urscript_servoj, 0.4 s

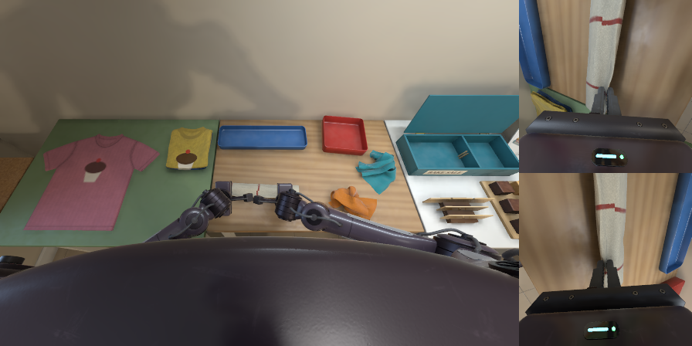R joints 16 38 -71 107 2 -68 -16, 394 -85 44, 47 -2 -88, 88 0 47, 6. L joints -5 33 -46 109 9 -61 -43, 402 116 45, 47 -3 -88, -88 0 -47, 5. Torso joints 865. Base. Head 0 62. Camera 118 0 756, 47 0 -88, 0 -100 0
servoj([0.2821, 0.6605, -1.2459, 1.8633, 0.0337, -1.1933, -0.2873]) # right
rq_move(241) # right
servoj([-0.0960, 0.5764, -0.8065, 1.8947, 0.1533, -1.0724, -0.7590]) # left
rq_move(244) # left
set_torso([0.865])
set_base([0.000, 0.000, 0.0000])
set_head([0.0001, 1.0816])

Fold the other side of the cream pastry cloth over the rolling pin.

rq_move(209) # right
servoj([-0.0956, 0.5770, -0.8085, 1.8935, 0.1555, -1.0710, -0.7592]) # left
rq_move(208) # left
set_head([-0.0007, 1.0806])
